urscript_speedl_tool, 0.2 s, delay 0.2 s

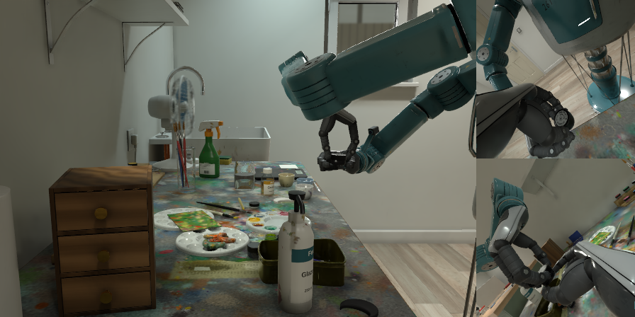R 238 191 1011, -13 0 -99, -99 0 13, 20, tips 15 23 124, 15 72 125, 7 43 74. L 238 165 1011, -3 100 -5, -99 -3 -13, 26, tips 16 -24 124, 27 -67 125, 7 -63 124. Camera 1122, 0 17 99, 100 0 0

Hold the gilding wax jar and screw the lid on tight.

speedl(in_tool([0.004, -0.004, -0.003, 0.00, 0.00, 0.00]), a=5) # right
rq_move(202) # right
set_thumb([0.000, 0.000, 0.000]) # right
set_index([0.000, 0.000, 0.000]) # right
set_middle([0.000, 0.000, 0.000]) # right
speedl(in_tool([0.000, 0.000, 0.000, 0.00, 0.00, 0.00]), a=5) # left
rq_move(224) # left
set_thumb([0.000, 0.000, 0.000]) # left
set_index([0.000, 0.000, 0.000]) # left
set_middle([0.000, 0.000, 0.000]) # left
